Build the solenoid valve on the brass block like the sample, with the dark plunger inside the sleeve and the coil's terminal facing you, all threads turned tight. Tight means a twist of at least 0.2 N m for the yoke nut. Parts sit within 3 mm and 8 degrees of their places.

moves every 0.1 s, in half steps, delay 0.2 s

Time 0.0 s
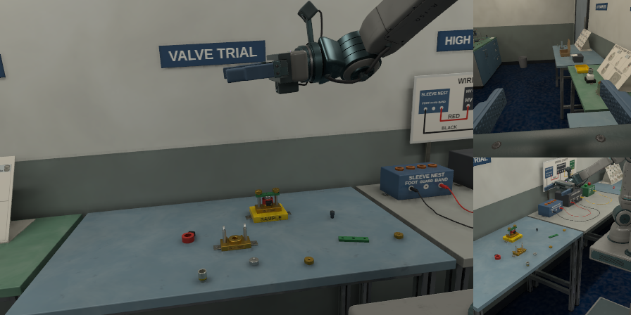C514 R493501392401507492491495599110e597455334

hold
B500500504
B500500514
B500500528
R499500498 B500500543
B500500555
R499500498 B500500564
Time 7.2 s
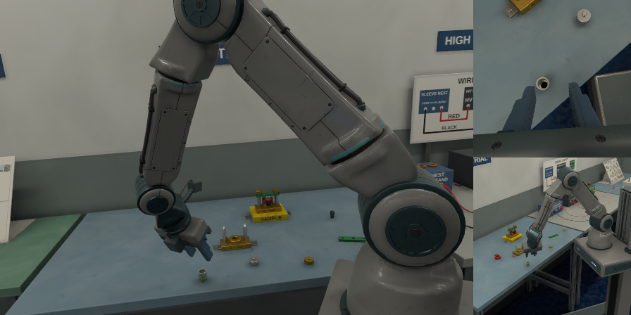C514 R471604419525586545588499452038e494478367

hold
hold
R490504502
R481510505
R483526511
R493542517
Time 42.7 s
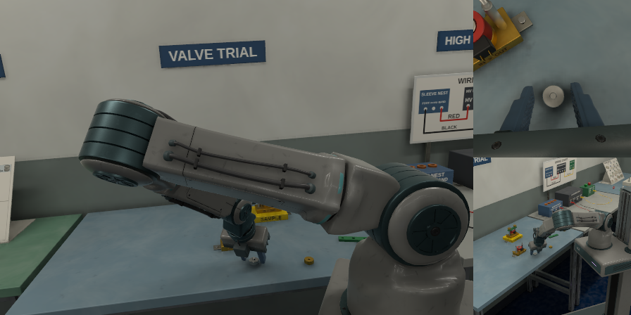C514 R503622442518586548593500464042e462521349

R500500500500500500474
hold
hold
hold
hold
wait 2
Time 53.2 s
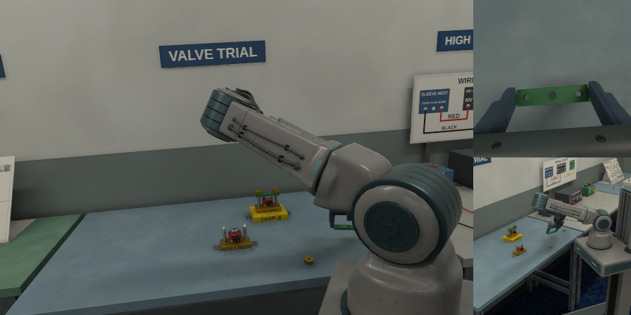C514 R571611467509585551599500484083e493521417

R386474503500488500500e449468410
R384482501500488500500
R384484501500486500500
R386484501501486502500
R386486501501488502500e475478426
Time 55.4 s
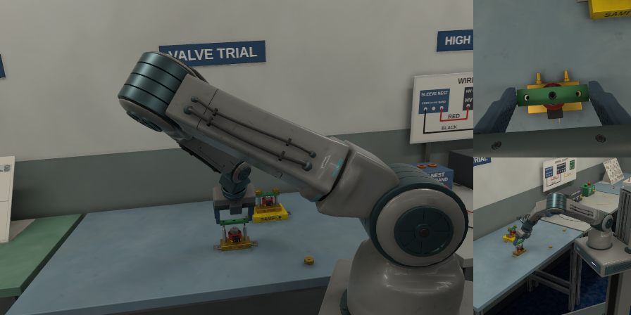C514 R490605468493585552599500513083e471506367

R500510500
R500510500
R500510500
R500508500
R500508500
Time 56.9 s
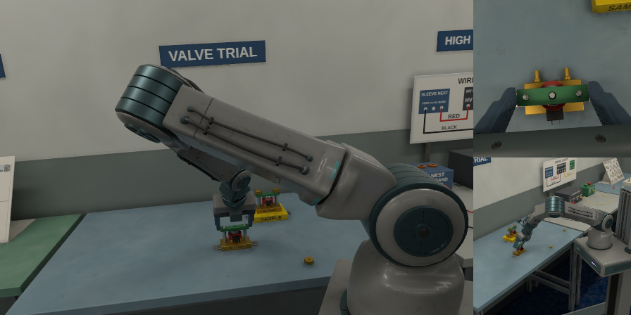C514 R490609467494585552599500513083e469511368

hold
R500500500500500500513
hold
R500500500498498501500
hold
R501500502
hold
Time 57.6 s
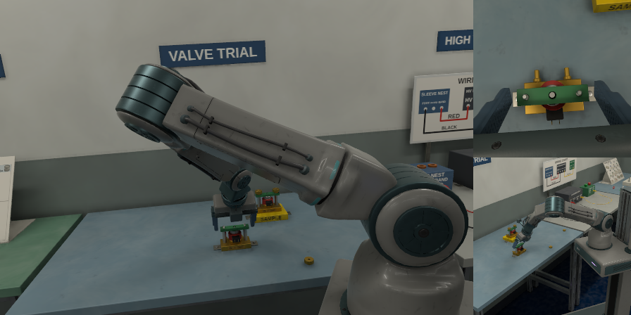C514 R490609467493585552599500513096e469510368

hold
R500498500
R500488500
R502476499500502500500
R511460494503504501500
R523450487506510500500
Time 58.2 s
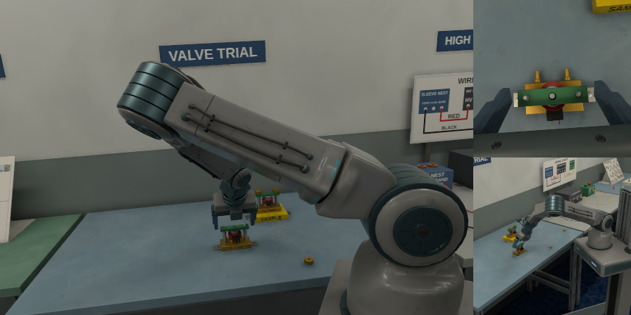C514 R490608468493585552599500513096e469509369

R547462477515530501500
R568480469525554499500e487506439
R578496463525566498500e497496456
R580506463519570495500e538440512
R571510468508562497500e594386579
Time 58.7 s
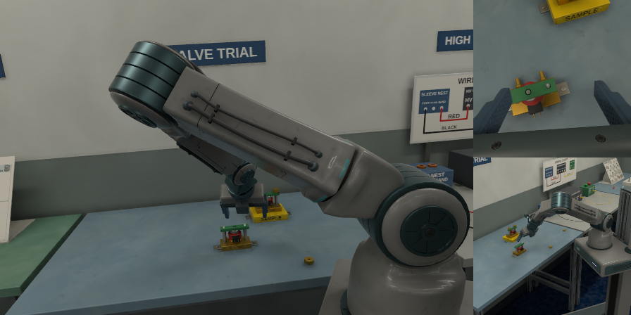C514 R501599462509578562599500486096e471504360

R556508471500550500500e611388602
R547506472495544504500e595424587
R547510466488548509500e586448580
R555518457479556518500
R558522456470560530500
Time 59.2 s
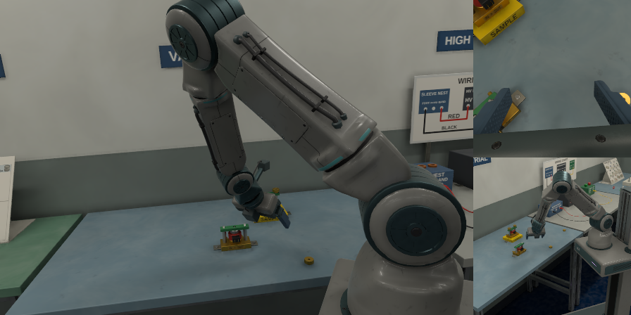C514 R517601454538576553580501441096e489484373

R552524456469558539500
R541524460471554544500
R533524463473550550500e624480560
R531526468478546550500e618488551
R530532472485540548500
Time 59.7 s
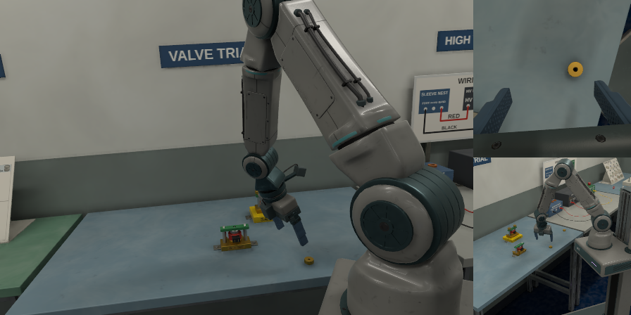C514 R529607443529595513541500409096e517474393

R526534478492530537500
R517532489497514520500
R507524495498504507500
hold
R502504499
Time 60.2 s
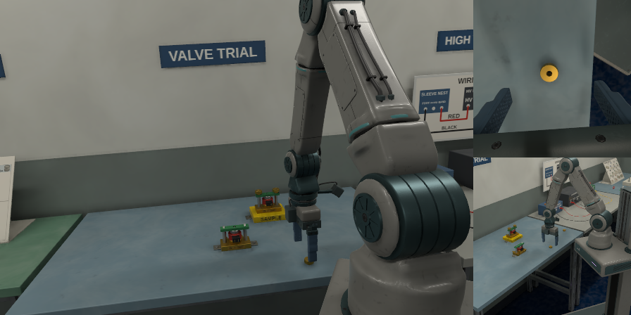C514 R535615437500600499517499401096e542474405

R502500499
hold
R501502502500500500460
R503510503500500500460
R506522504500500500460
R510534505500498500475
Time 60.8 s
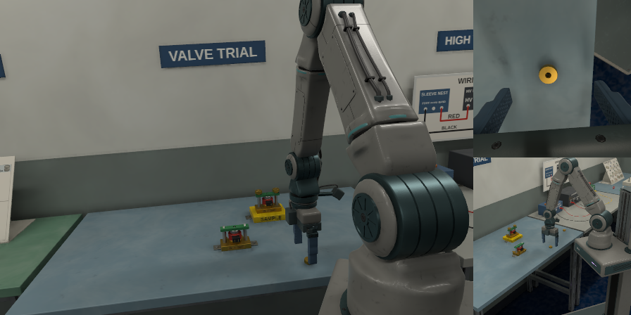C514 R535616437500600499516499401096e543475406

R513536506
R510528505
R507518502
hold
hold
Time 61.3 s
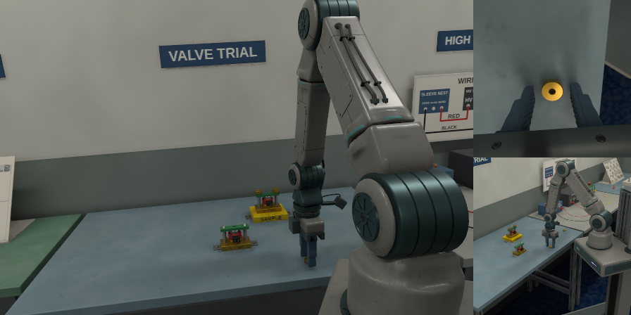C514 R538623438500600499517499401040e544480413

hold
R498500501500500500474
hold
R500500500
hold
hold
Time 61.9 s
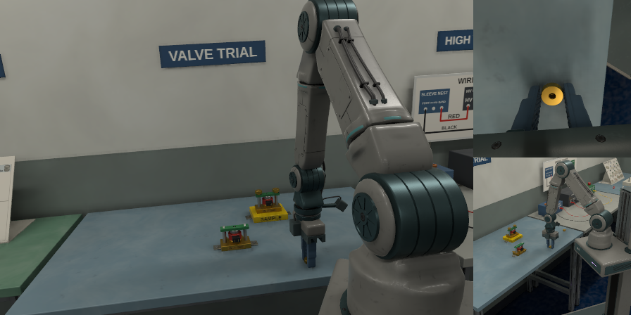C514 R538624438500600499517499401024e544481414

hold
R500486500
R496470501500498500500
R483448506500484500500
R469434513500466500500e498462452
R453438523500444500500e497470461
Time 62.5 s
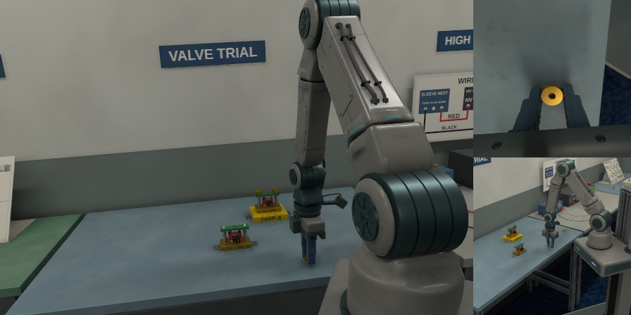C514 R538621438500600499518499402024e544479412

R442454529500426500500e499484479
R438468533500420500500
R434474534501418502500
R431480533501418502500
R431484533501420502500
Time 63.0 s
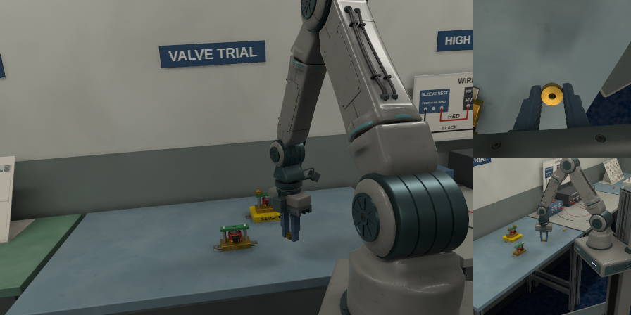C514 R525608444501600500565499424024e544473404

R431486533500420500500
R429486534500420500500
R429488534498420501500
R429490534499420503500
R430492536499418503500
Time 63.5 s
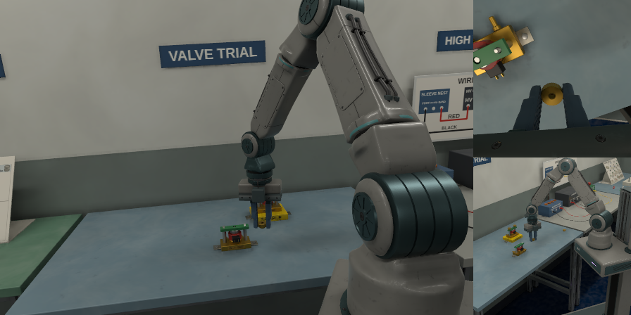C514 R507603453500600500599500488024e543477409

R429494534501420502500
R429504534500428500500
R432514531500442500500e487554545
R453522523500466500500e490548538
R477524513501486502500
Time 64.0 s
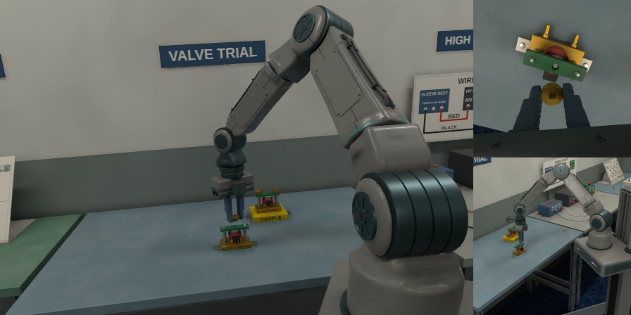C514 R489601462500600499583501556024e541487419

R492516503
hold
hold
hold
hold
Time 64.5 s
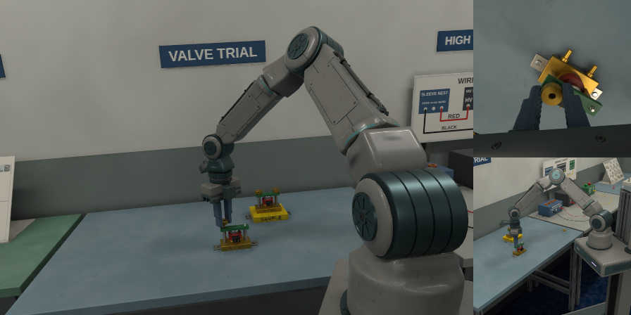C514 R482606465499600499573501569024e540494425

R498498501
R496496501
R496500501
R498508501
R500512500
R500510500
R500506500
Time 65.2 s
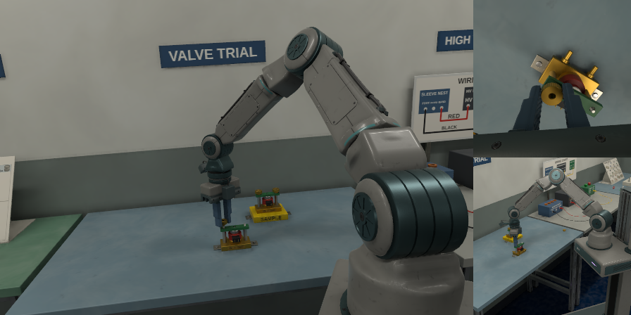C514 R481606466499600499573501569024e539495425

hold
hold
R500500500
hold
hold
hold
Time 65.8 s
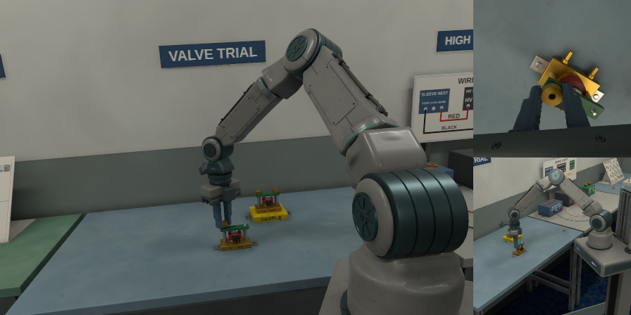C514 R482607466499600499573501569024e539495425

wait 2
R500500500499548498500
R500500500499598498500
R500500500499620498500
R500500500499620498500
R500500500501618497500
R500500500501618497500
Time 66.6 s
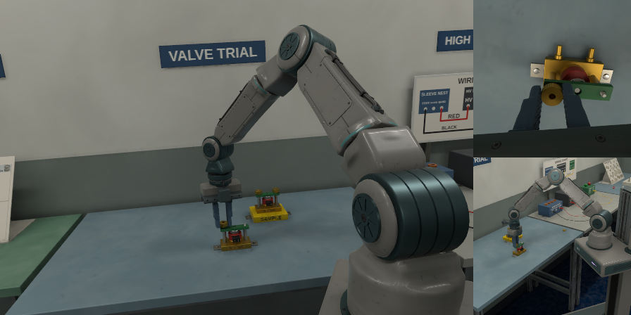C514 R481607466499600499598501520024e534493423

R500500500499620496500
R500500500499620496500
R500500500499620498500
R499498498499620498500
R499498498499618498500
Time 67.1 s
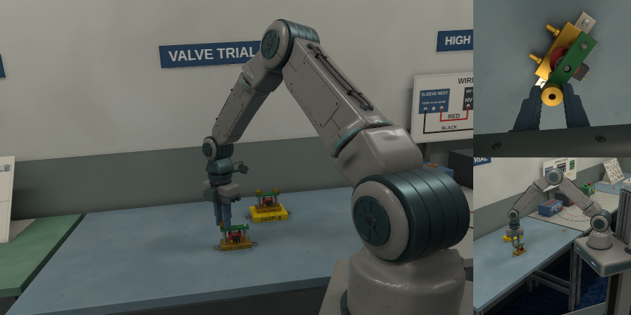C514 R481607466499600499563499422024e525490417

R499498498499618498500
R499498498499620498500
R499498498499620498500
R499498498499620498500
R499498498499620498500
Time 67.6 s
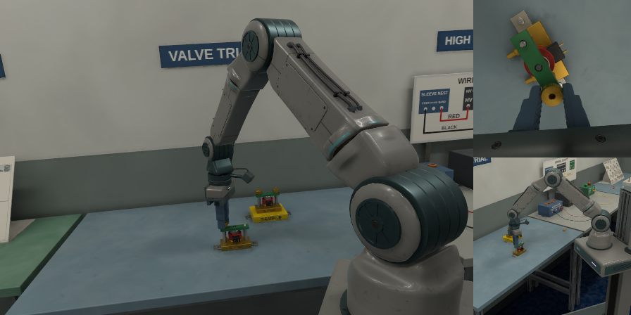C514 R482608466499600499461499408024e515489411

R499498498500618500500
R499498498500618500500
R499498498499620498500
R497498499499614498500
R497498499500588500500
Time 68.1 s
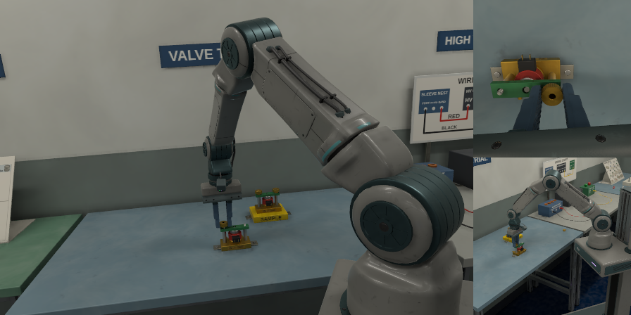C514 R482608466499600499400499492024e505490405

R497498499500558500500
R497498499500542500500
R497498499500538500500
R497498499500538500500
R497498499500544500500
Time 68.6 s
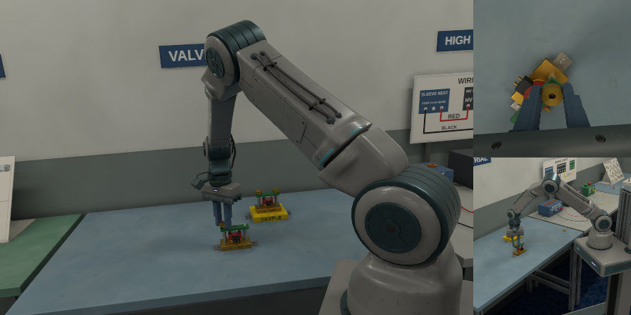C514 R482608466499600499420500560024e499492401

R497498499500572500500
R497496499499600498500
R497496499499616498500
R497496499500618500500
R497496499500618500500
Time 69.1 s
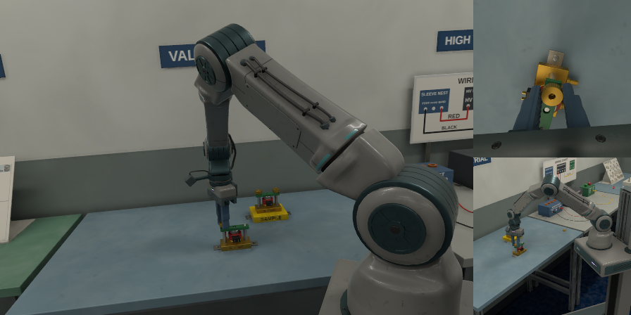C514 R482608466500600499467501594024e494494398

R497496499500620500500
R497496499500620500500
R497496499499620498500
R497496499499618498500
R497496499499610498500
